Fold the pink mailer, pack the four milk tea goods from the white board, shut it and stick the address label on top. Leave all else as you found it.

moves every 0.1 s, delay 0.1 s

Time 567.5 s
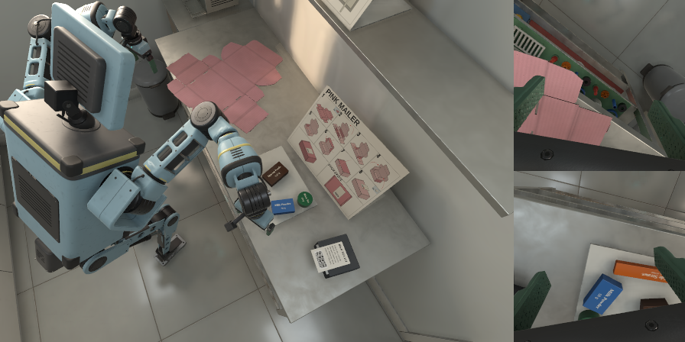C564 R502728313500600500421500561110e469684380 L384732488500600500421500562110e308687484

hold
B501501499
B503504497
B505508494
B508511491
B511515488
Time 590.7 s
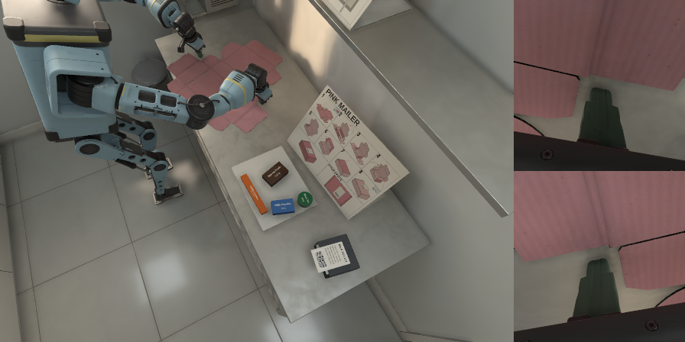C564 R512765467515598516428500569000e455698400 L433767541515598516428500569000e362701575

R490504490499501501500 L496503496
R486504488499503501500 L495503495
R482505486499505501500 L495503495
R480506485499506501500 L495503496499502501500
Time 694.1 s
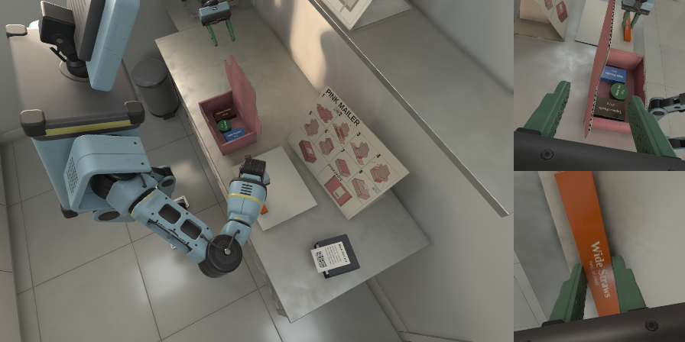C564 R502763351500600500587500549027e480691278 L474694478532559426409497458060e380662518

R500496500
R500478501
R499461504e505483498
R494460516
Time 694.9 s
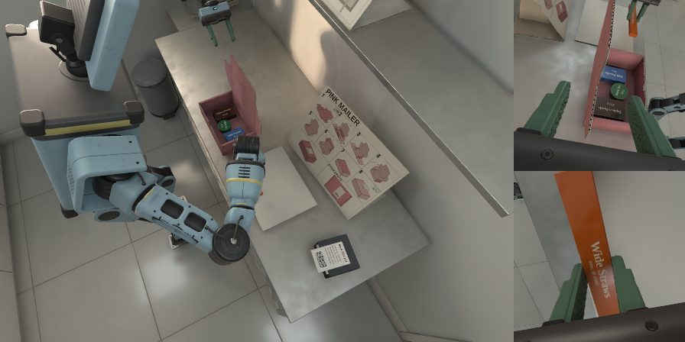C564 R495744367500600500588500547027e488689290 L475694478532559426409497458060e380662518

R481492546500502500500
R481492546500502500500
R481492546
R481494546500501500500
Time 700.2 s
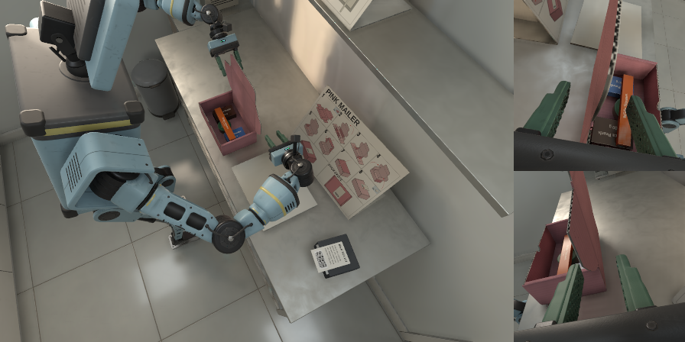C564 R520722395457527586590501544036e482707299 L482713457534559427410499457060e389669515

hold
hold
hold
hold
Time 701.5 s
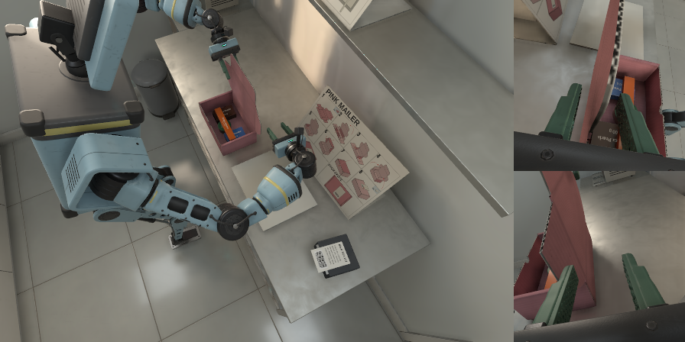C564 R521723406457528586590501544048e485708309 L483715454535559427410499456023e391669514

R497500505
hold
R498500499
R487499494
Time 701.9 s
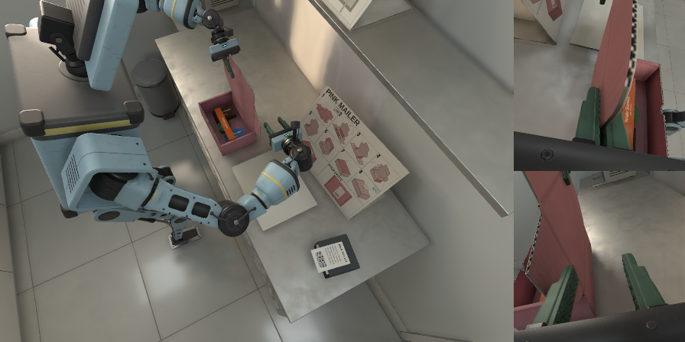C564 R519723409458528586590500544048e484708309 L483715454535559427410499456003e391669514

R475499489
R469500493
R468500501
R472500512 L501500501
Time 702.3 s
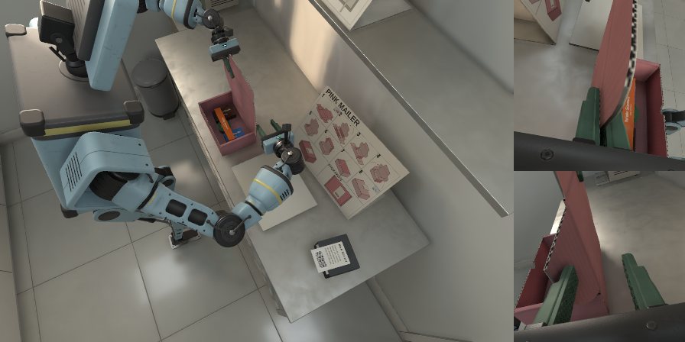C564 R508722406458528587590500543047e480711299 L483715454534559427410499457003e391669514

R477500521
R482500527
R485500528
R486500526
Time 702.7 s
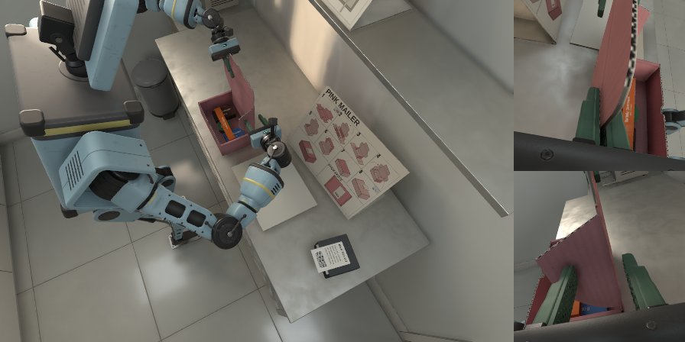C564 R499722415458528586590500544048e479713304 L483715455535559427410499457003e391669514

R487500522
R492500513
hold
hold
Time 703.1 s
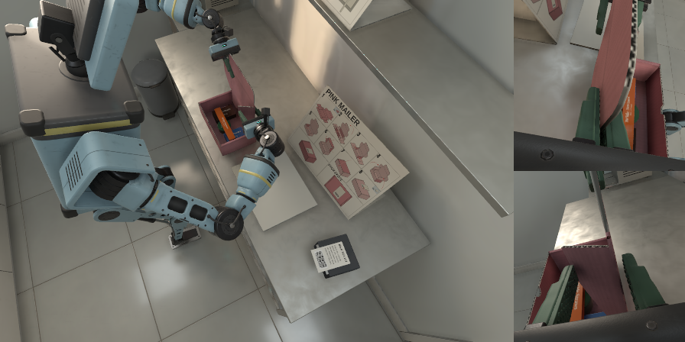C564 R494722423458527586590500544048e480714307 L483715455535559427410499456003e391669514

hold
R500500501500500500460
R500500501500500500460
R501500500500500500460
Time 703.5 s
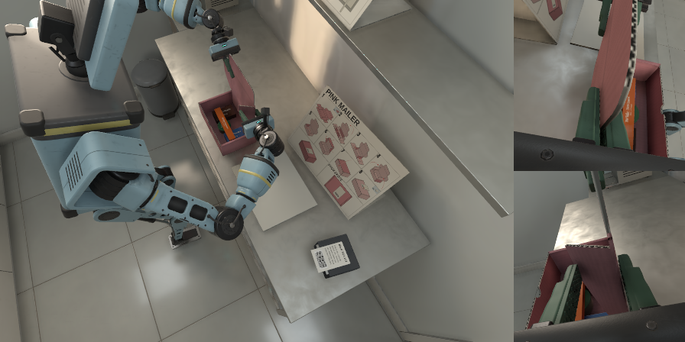C564 R494722423458528586590500544026e480714307 L482715454534559427410499457003e391669514

R499500500
hold
hold
R499500501
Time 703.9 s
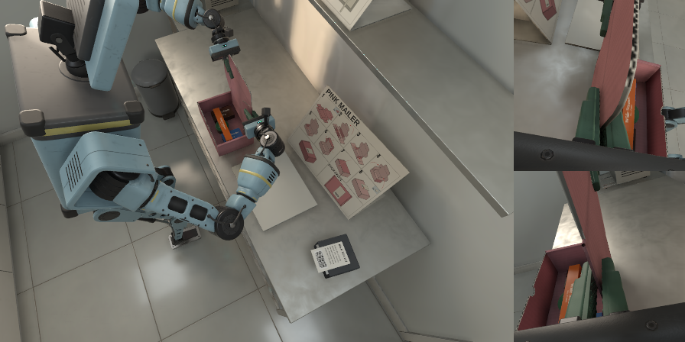C564 R495723423458528587590500543007e480714307 L482715454532559426409498459003e391670514

R503500503
R506500504500500501500
R508500505
R508500504 L501500500501498499500
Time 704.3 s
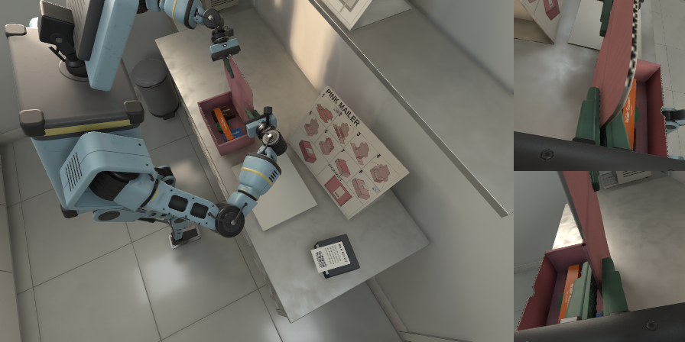C564 R497723424456527586589500545007e481713310 L483715454534559427410498457003e391669514

hold
L499500499
R502500501499503501500
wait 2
L500500500500500500500
hold
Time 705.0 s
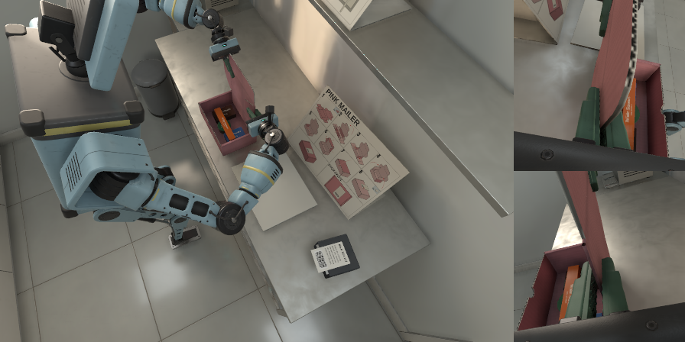C564 R498722424456527585589500546008e481713311 L483715455535559427410499456003e391669514

hold
hold
L499500499500500500540
L499500499500500500540
L500500500500500500540
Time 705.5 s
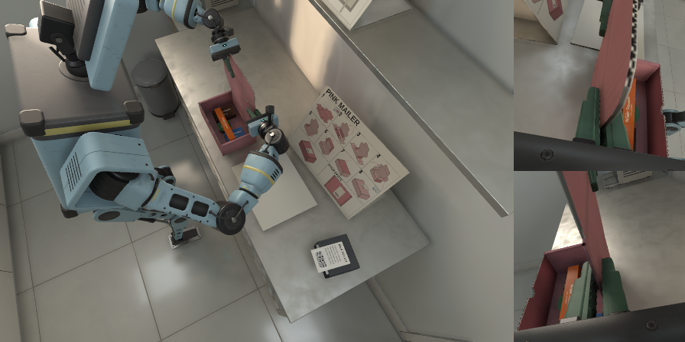C564 R498722425456528586589501545007e481713311 L483715454535559427410499456012e391669514

R501500500 L500500501501500500540
hold
hold
hold
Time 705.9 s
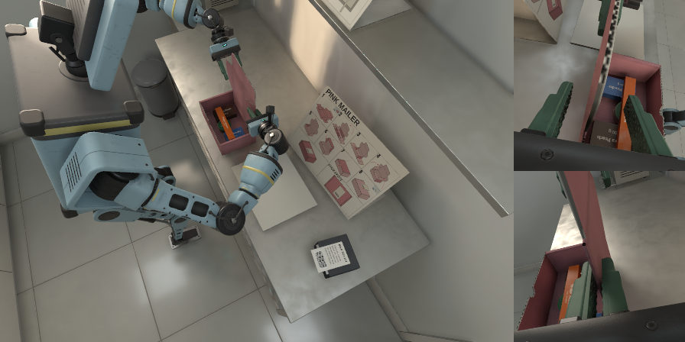C564 R498723425457527586590501544007e481713311 L483715455535559427410499456059e391669514

hold
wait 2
L497501506498500498500
L488503523493499496500
L481507536489499494500
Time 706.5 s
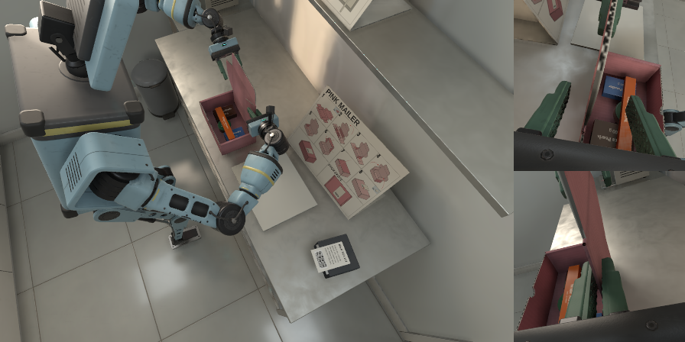C564 R498723424457527586590501544007e481713311 L481715459537555425410499456059e386672516

L478514538487499493500
L477520531488498494500
L474521522490498495500
L471516510493498496500
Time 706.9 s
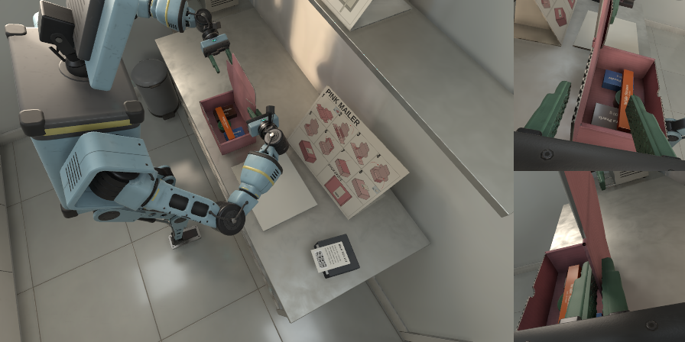C564 R498722425457527586590501544007e481713311 L472721471542539418411500454059e376680517

L469509494e471499503
L471503481
L478501471
L487501465
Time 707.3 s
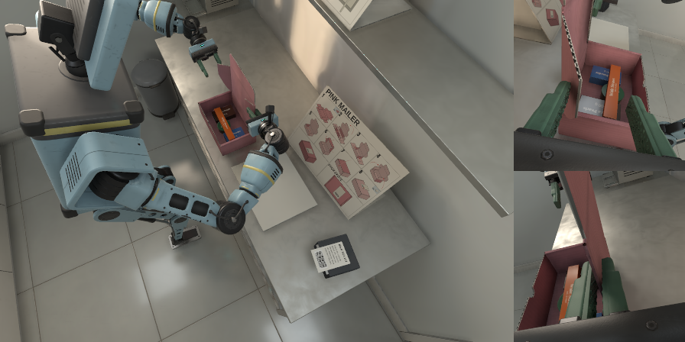C564 R498723425456528585589501546007e481713312 L459725466545534418412500452060e362681518

L498500462
L510500464
L521500470
L526500478
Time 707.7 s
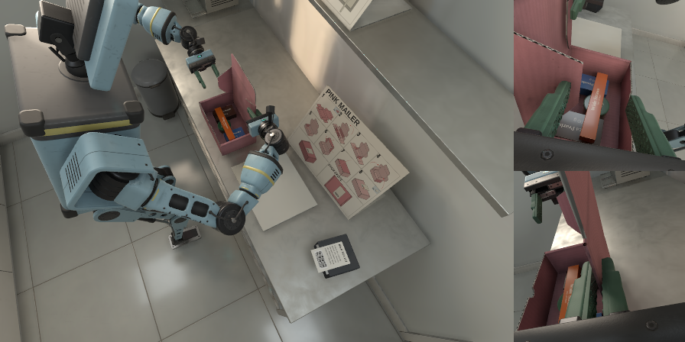C564 R498723424457528586589501545007e481713311 L462725451545534417412500452059e367683517

L526499488e528502496
L523499495
L519499500
L506500502
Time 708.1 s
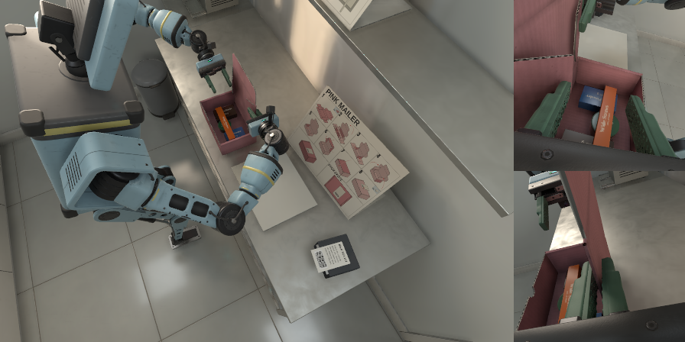C564 R498723424458528586590501544007e481713311 L472725448544535417412500453059e377684516

L483500503
L465500508
L461500519
L469495528501501501500
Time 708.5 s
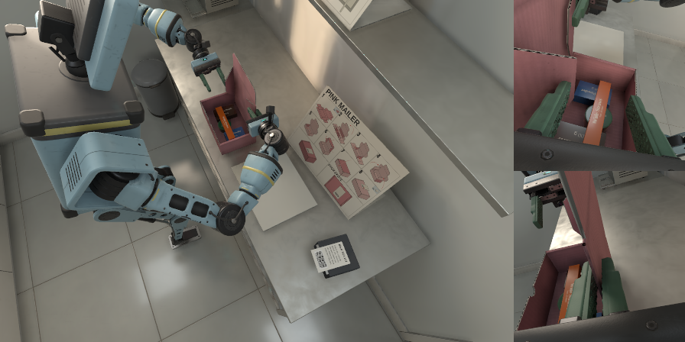C564 R498722425458528586590501544007e481713311 L461725452545534418412500452059e365682518

L484483531504501503500
L496471531508501504500
L505463529511501506500
L514462526511501506500e513476503
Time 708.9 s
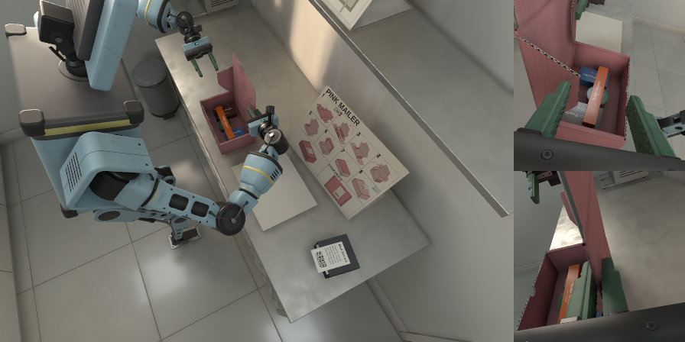C564 R498723425458528586590501544007e481713311 L457713466541546421412500453059e360673519

L525465522511500506500e526478502
L534469518512500506500e538480499
L538472515512501506500e544481496
L542475510512501506500
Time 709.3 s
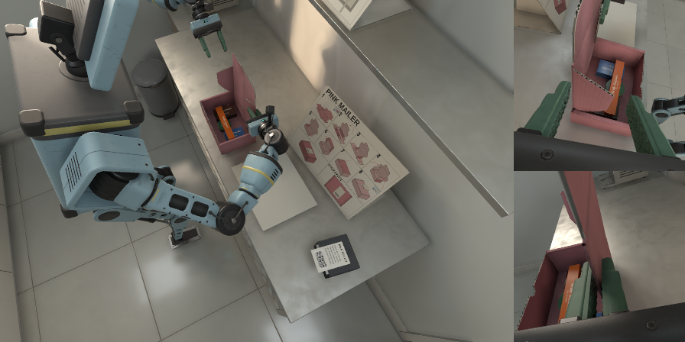C564 R498722425458528586590501544007e481713311 L471699474536562430411500454059e375664519

L545485503512500507500
L546491492512500506500
L540498477512500506500
L532501465512501506500
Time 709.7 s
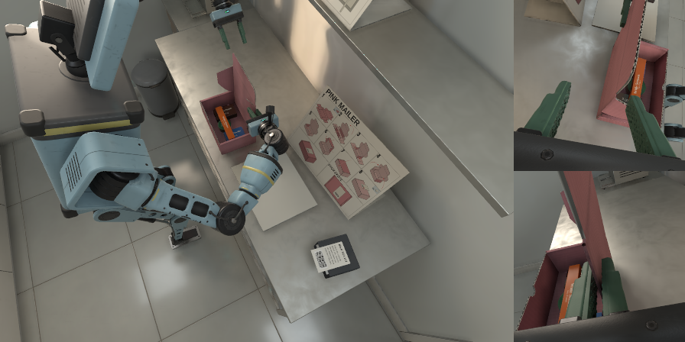C564 R498723425457528586590501544007e481713311 L490695471528577443411499455059e398657511

L524503457512501505500e540480475
L520506453512500505500
L518504454511500505500
L509504458509500505500
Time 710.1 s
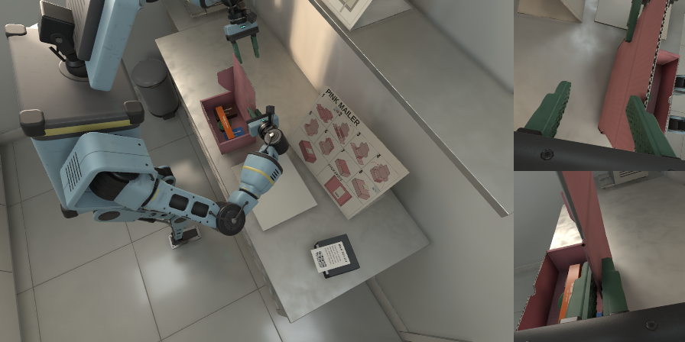C564 R498723425458528586590501544007e481713311 L499696452521588457410499456059e415649499

L490502467506500503500
L475503476
L470511482
L473522485
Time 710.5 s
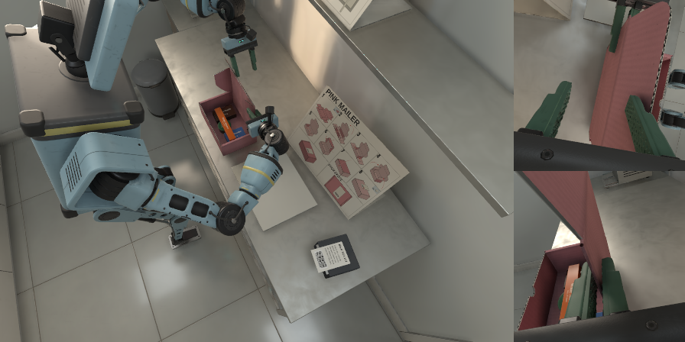C564 R497723424456528585589499546008e481713311 L492699442519591463410501456058e414646499

L480531488e493509508
L489536492e498512504
L498535497
L505532502
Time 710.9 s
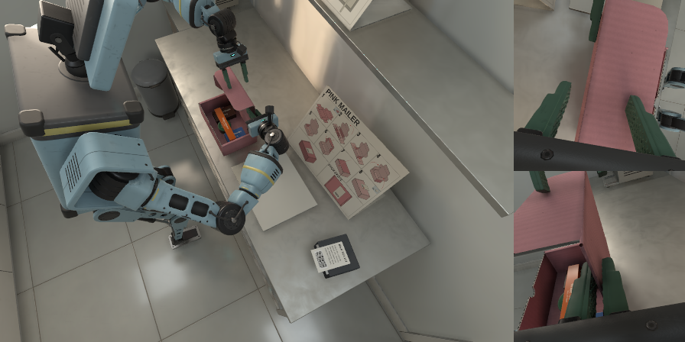C564 R498723424456528585589500546008e481713311 L487711438519591462410500456059e413651501

L508527505
L506515504
L497496499
L489483495
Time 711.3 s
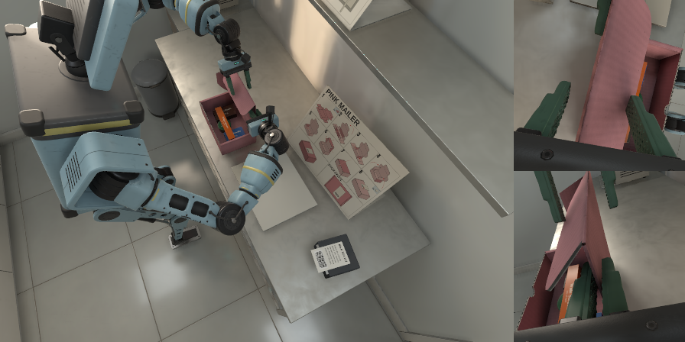C564 R498723425457527586590501544007e481713311 L489717439518591462410499456060e414654500

L485479493
L486484494501500499500
L492492497
hold
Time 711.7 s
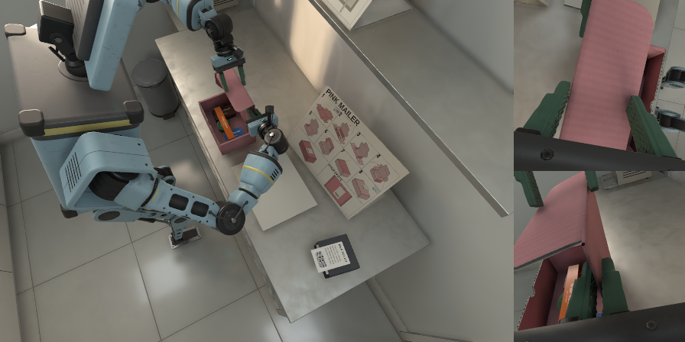C564 R497722425456527586589500546008e481713311 L484710437519591463410501456061e411650502

hold
hold
R501501498500503501540
R498501496
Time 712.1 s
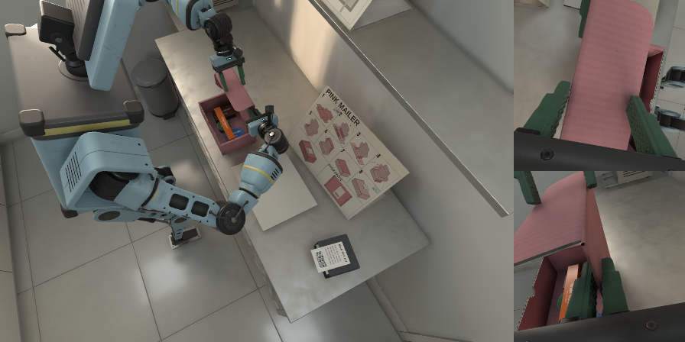C564 R497722424457527586589500545016e481713311 L484710437519591463410501456060e411650502

R495500496
R496500495
R501500486499500500500
R507500475
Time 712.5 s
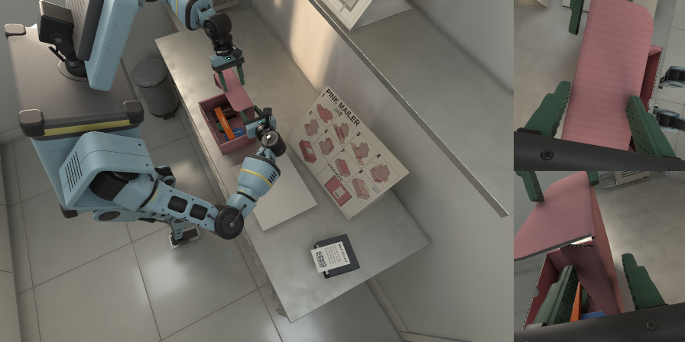C564 R496723421458528586590501544048e480713306 L483710437519591462410500456059e411650502

R511500469
R513500467
R517499463
R519499461
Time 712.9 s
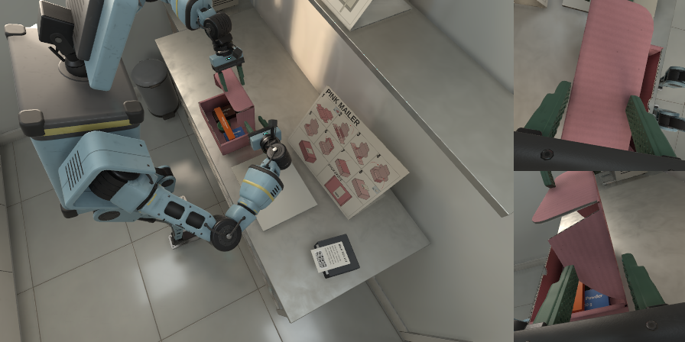C564 R501723408458528586590501544047e478712299 L483710437519591462410500456059e411650502

R512500475
R503501492
R500500500
hold
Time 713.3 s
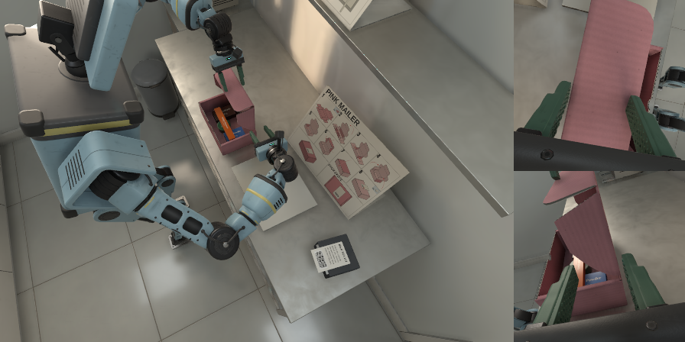C564 R505722399458528586590501544047e477710293 L483710437519591462410500456059e411650502

hold
hold
R498501495494500497500 L490508496
R495502489488500494500 L480517492
R494501486486500493500 L477522491501500497500e491502507
